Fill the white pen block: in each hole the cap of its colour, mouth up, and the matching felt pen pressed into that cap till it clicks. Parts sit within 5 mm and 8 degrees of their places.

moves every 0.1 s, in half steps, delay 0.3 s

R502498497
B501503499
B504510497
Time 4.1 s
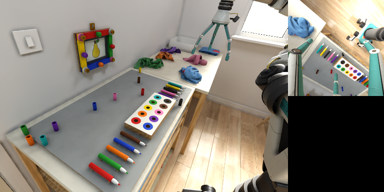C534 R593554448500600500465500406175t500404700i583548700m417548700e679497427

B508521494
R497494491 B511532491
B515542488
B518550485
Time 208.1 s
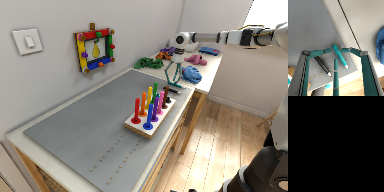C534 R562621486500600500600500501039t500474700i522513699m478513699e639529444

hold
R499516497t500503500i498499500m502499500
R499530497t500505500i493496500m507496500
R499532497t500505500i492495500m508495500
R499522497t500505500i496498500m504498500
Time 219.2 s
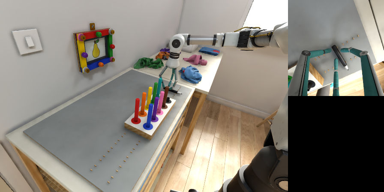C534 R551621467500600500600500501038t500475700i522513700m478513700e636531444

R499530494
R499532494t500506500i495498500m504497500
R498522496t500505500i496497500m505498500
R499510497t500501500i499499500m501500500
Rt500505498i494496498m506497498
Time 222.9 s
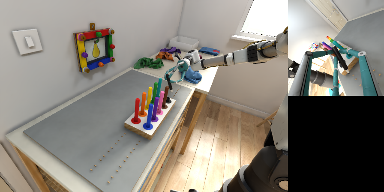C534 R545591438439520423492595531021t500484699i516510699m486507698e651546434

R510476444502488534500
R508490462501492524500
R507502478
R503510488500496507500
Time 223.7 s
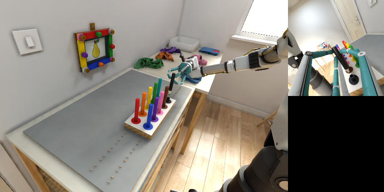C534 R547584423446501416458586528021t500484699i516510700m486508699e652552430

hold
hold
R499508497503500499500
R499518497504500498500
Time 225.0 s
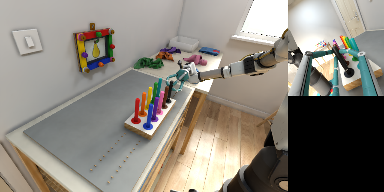C534 R546596423446502416458586529020t500484699i516510700m486507699e648558428

hold
R501498498i495498498m502501499
Rt500501500i498500500m501501500
R503498499t500499500i500501500m499500500
R503498502t500498500i501501500m498501500
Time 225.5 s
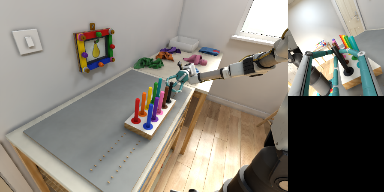C534 R546597423446502416458586529020t500484699i517509700m487506699e648559428

Rt500497500i501501500m498502500
R504496505t500497500i502501500m497502500
R504490512502500494500t500494500i505503500m494504500
R504484524503500488500t500494501m494504501
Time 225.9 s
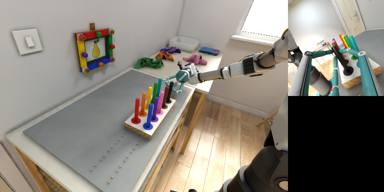C534 R547597424446503416459586529023t500482699i518510700m485507698e647559428

R501476532508498477500m495504501
R498470532512496467500t500497501
R493464529517496459500t500499500
R489462521519496455500
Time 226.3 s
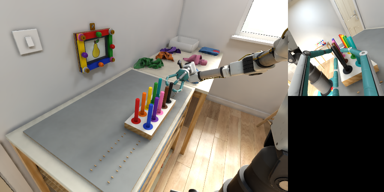C534 R547596427446507416463588530037t500476700i523512700m479511699e647557430

R486460515523496453500
R482458510525496454500
R481458504527498455500t500499500
R478456500530500457500
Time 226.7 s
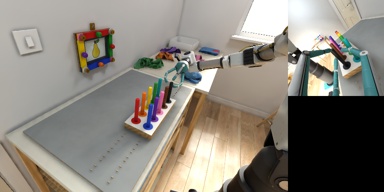C534 R546592431453527416483591538038t500475700i523513700m478512699e646546436

R477456495532500459500
R477454492532502461500
R474456488534504462500
R476458485537506465500
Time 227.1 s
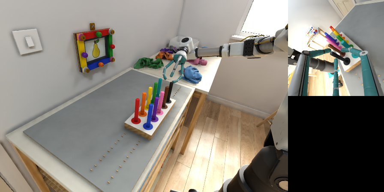C534 R543587432463550421504585552039t500474700i523513700m478512699e644537440

R480460480539508466500
R485460476540510468500
R490464472540514471500
R493468470541516474500
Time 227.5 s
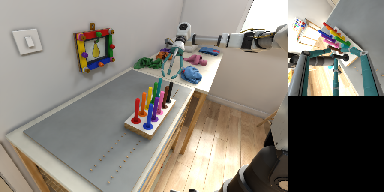C534 R540582431474570434522571567039t500474700i523513700m478512699e641531443

R502474468541520477500
R508480465542522479500
R518486464538524482500
R526492464533524486500
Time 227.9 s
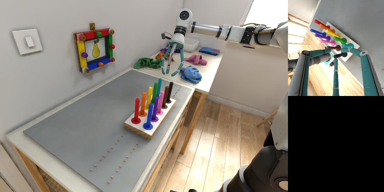C534 R539578428481586453537550578039t500474700i523513700m478512699e639527444

R530498469525520490500
R528502475519514493500
hold
R509500489
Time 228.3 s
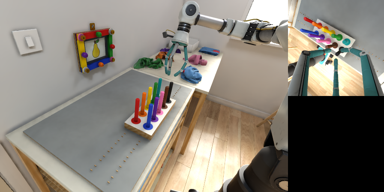C534 R543578424484595474551531580039t500474700i523513700m478512699e641523445

hold
hold
hold
hold
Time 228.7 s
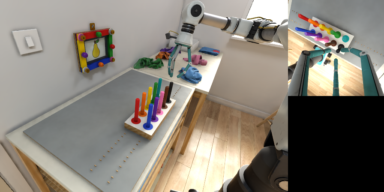C534 R545578423485597478554526580039t500474700i523513700m478512699e643521444

Rt500506501i498500501m501500501
Rt500531503i499502507m499500507
Rt500562497i483496510m514491511
Rt500585480i475493510m521487510
Rt500574469i478493505m519488505
Rt500540477
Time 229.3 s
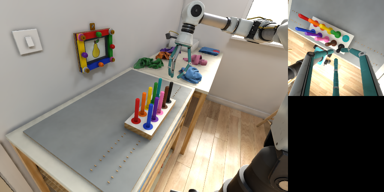C534 R545578423485596478554526580024t500506703i521514707m478512707e643521444

Rt500512491i494497500m507496499
Rt500496503i496497499m505499499
Rt500484511i498496490m503500490
Rt500454522i505496467m496505467
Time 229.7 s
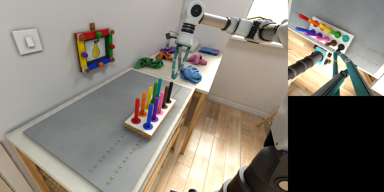C534 R545578423485596478554526580046t500576675i501509713m496499712e643521444

Rt500438520i511499444m489511445
Rt500445512i515502445m488511448
Ri512502465m487511471
Rt500478506m497506486
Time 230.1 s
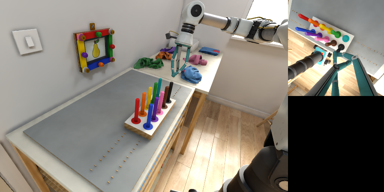C534 R545578423485596478554526580016t500533697i502506681m500496676e643521444

Rt500494500i502501497m496503497
Rm498502498
R499508497t500498500
R499530497
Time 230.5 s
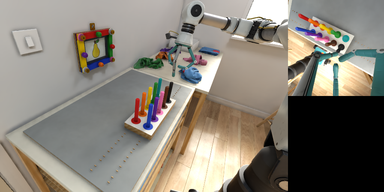C534 R545578423485596478554526580009t500502700i513508647m487506647e643521444

R498544496
R499544497
R499536497
R499532497
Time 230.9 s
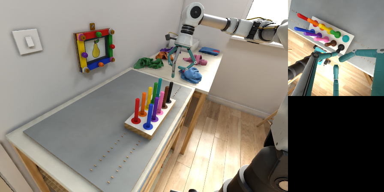C534 R545582423485596478554526580008t500500699i513508646m486508646e643522444

R500534496
R500536496
R504538498
R503540499t500499502
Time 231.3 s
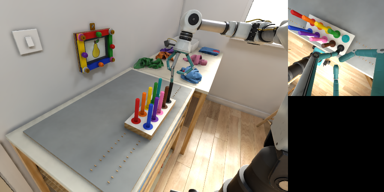C534 R544587423485596478554527580008t500501699i513508646m486508646e643523444

R503526502t500499502
R503498502t500500502
R497480505
R482468510t500499503
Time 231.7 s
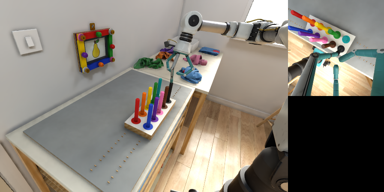C534 R544588422484596478554527580009t500502697i513508646m486508646e644523444

R455468521t500497503e451516509
R423476538t500498501
R416494541t500499499
R434510531
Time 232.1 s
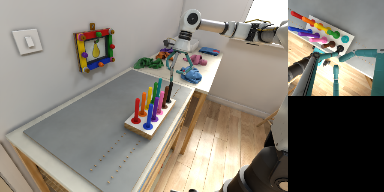C534 R542585425485596478554527580008t500501701i513508646m486508646e641525445

R466522516
R490528505
R498532499
R499534497
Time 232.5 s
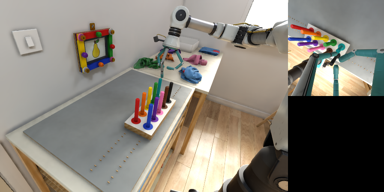C534 R531586430486596478554527580008t500500700i513508646m486508646e629530446

R501538498t500500501
R503540499
R504526500t500500502
R503500502
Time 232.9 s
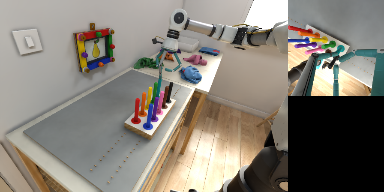C534 R530588430484596478554527580009t500501698i513508646m486508646e629531445

R499480494
R491470480t500498503
R476468453t500498502
R462476423t500499500
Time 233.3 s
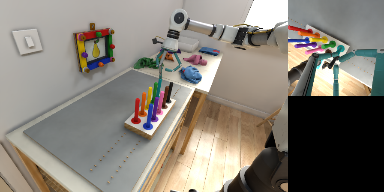C534 R530587431485596478554527580009t500501699i513508646m486508646e629531445

R457494415
R466510435
R483520463
R495528485
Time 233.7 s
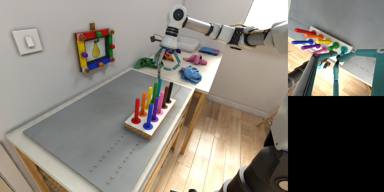C534 R525584422485596478554526580008t500500700i513508646m486508646e622532446

R500534493
R499536497
R501540498
R503540499
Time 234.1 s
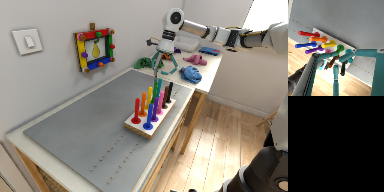C534 R523587418485596478554527580008t500500699i513508646m486508646e620535445

R504526500
R504500500t500500502
R509480497
R521470490t500499502
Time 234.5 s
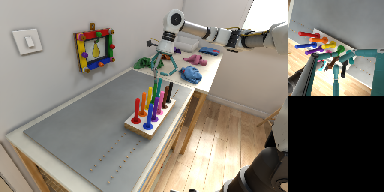C534 R523588417484596478553527580009t500501698i513508646m486508646e620535445

R547468471t500499502
R582474451t500499500
R589488448
R566500461t500500499
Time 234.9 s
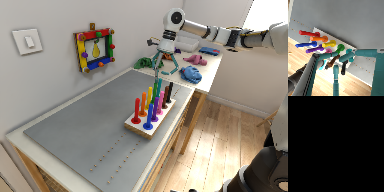C534 R526585416485596478554526580008t500500700i513508646m486508646e622533445

R533504478
hold
hold
hold
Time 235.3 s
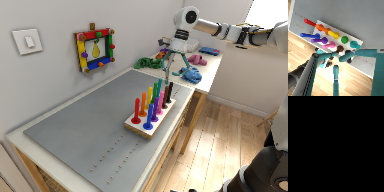C534 R537584410485597479554526580008t500500700i513508646m486508646e632529445

hold
hold
R498506496
R499514494
R499524494
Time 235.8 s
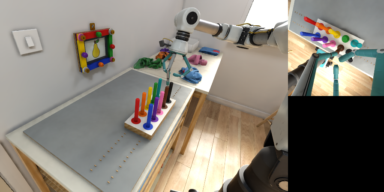C534 R537584410485596478554526580008t500500700i513508646m486508646e633529445

R500530496
R500534496
R501538498
R503542499
